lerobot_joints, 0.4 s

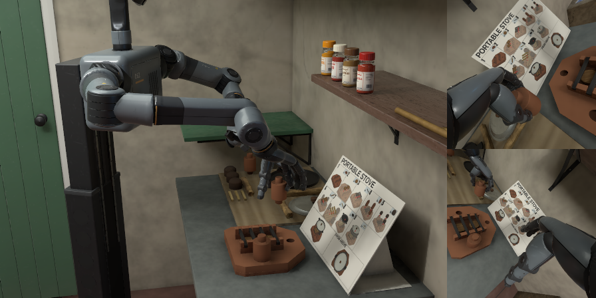R joints 59 76 -61 91 110 -52 -35, 631 -292 315, 0 0 -100, 58 81 0, 96, tips 17 -13 122, 29 106 123, 6 107 125, -18 107 121. L joints 51 54 -84 110 20 -61 87, 556 101 165, 0 1 -100, -100 5 0, 46, tips 17 -15 124, 26 -77 125, 6 -77 125, -14 -43 56. Torso joints 816. Base. Camera 888 -1569 845, -29 91 -31, 96 29 -3
{"right_j1.pos": 58.9, "right_j2.pos": 75.6, "right_j3.pos": -60.5, "right_j4.pos": 90.8, "right_j5.pos": 109.8, "right_j6.pos": -52.2, "right_j7.pos": -34.8, "right_grip.pos": 100, "right_thumb_x.pos": 16.9, "right_thumb_y.pos": -12.8, "right_thumb_z.pos": 121.9, "right_index_x.pos": 29.1, "right_index_y.pos": 106.0, "right_index_z.pos": 123.5, "right_middle_x.pos": 5.6, "right_middle_y.pos": 107.1, "right_middle_z.pos": 124.6, "right_ring_x.pos": -18.0, "right_ring_y.pos": 106.9, "right_ring_z.pos": 121.0, "left_j1.pos": 51.1, "left_j2.pos": 54.0, "left_j3.pos": -83.6, "left_j4.pos": 110.2, "left_j5.pos": 19.6, "left_j6.pos": -60.6, "left_j7.pos": 87.5, "left_grip.pos": 48, "left_thumb_x.pos": 16.8, "left_thumb_y.pos": -14.7, "left_thumb_z.pos": 123.5, "left_index_x.pos": 26.3, "left_index_y.pos": -77.5, "left_index_z.pos": 124.6, "left_middle_x.pos": 5.6, "left_middle_y.pos": -76.8, "left_middle_z.pos": 124.5, "left_ring_x.pos": -13.6, "left_ring_y.pos": -43.0, "left_ring_z.pos": 56.3, "t1.pos": 815.8, "forward.pos": 0.0, "left.pos": 0.0, "turn_left.pos": 0.0}

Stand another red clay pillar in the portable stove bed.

{"right_j1.pos": 58.9, "right_j2.pos": 75.7, "right_j3.pos": -60.5, "right_j4.pos": 90.9, "right_j5.pos": 109.9, "right_j6.pos": -52.2, "right_j7.pos": -34.9, "right_grip.pos": 100, "right_thumb_x.pos": 16.8, "right_thumb_y.pos": -12.7, "right_thumb_z.pos": 121.9, "right_index_x.pos": 29.1, "right_index_y.pos": 105.9, "right_index_z.pos": 123.5, "right_middle_x.pos": 5.6, "right_middle_y.pos": 107.0, "right_middle_z.pos": 124.6, "right_ring_x.pos": -18.0, "right_ring_y.pos": 106.8, "right_ring_z.pos": 121.1, "left_j1.pos": 58.0, "left_j2.pos": 38.5, "left_j3.pos": -84.2, "left_j4.pos": 96.1, "left_j5.pos": 24.9, "left_j6.pos": -59.3, "left_j7.pos": 82.3, "left_grip.pos": 32, "left_thumb_x.pos": 20.1, "left_thumb_y.pos": -44.8, "left_thumb_z.pos": 116.4, "left_index_x.pos": 25.4, "left_index_y.pos": -62.2, "left_index_z.pos": 122.6, "left_middle_x.pos": 5.6, "left_middle_y.pos": -61.6, "left_middle_z.pos": 120.3, "left_ring_x.pos": -13.5, "left_ring_y.pos": -43.1, "left_ring_z.pos": 56.2, "t1.pos": 815.8, "forward.pos": 0.0, "left.pos": 0.1, "turn_left.pos": 0.0}
